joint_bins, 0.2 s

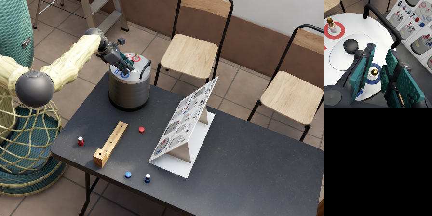R joints 109 26 70 127 56 61 84, 642 107 270, 55 31 -77, 49 -87 0, 22. Torso joints 645. Camera 1081 -1120 1535, -13 64 -76, 94 31 10

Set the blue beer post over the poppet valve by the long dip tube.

135 132 131 132 138 129 125 50 128
